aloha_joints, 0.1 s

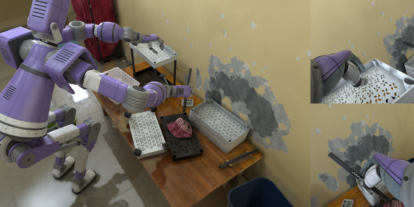R joints 58 86 -47 102 -6 -43 164, 588 -528 260, 74 12 -66, 29 -94 16, 10, tips 16 33 124, 22 58 125, 4 58 125, -13 56 121. L joints 129 -7 -94 55 47 -28 56, 722 -246 366, 27 -37 -89, -75 50 -44, 26, tips 15 -26 125, 21 -67 125, 4 -67 125, -13 -68 122. Torso joints 128. Base. Camera -369 -972 1164, 59 42 -69, 56 -83 -3
[2.252, -0.118, -1.648, 0.954, 0.826, -0.493, 0.972, 0.27, 0.015, -0.026, 0.125, 0.021, -0.067, 0.125, 0.004, -0.067, 0.125, -0.013, -0.068, 0.122, 1.013, 1.501, -0.819, 1.778, -0.111, -0.751, 2.854, 0.10, 0.016, 0.033, 0.124, 0.022, 0.058, 0.125, 0.004, 0.058, 0.125, -0.013, 0.056, 0.121, 0.128, 0.000, 0.000, 0.000]

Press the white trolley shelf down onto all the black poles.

[2.252, -0.118, -1.648, 0.955, 0.826, -0.493, 0.972, 0.27, 0.015, -0.026, 0.124, 0.021, -0.068, 0.125, 0.004, -0.067, 0.125, -0.013, -0.067, 0.122, 1.088, 1.464, -0.824, 1.714, 0.004, -0.810, 2.852, 0.00, 0.016, 0.061, 0.112, 0.020, 0.042, 0.118, 0.005, 0.050, 0.121, -0.012, 0.053, 0.120, 0.128, 0.000, 0.000, 0.000]
